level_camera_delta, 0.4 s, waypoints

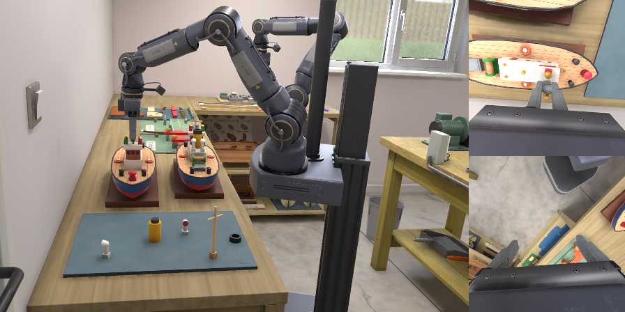R 116 239 2001, 0 100 -1, -57 -1 -82, 110. L -302 365 1415, 0 100 0, 18 0 -98, 17. Base. Camera 563, 2 28 96, 100 -6 0

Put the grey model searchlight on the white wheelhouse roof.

R500500500 L501510500500500500484 B500500500
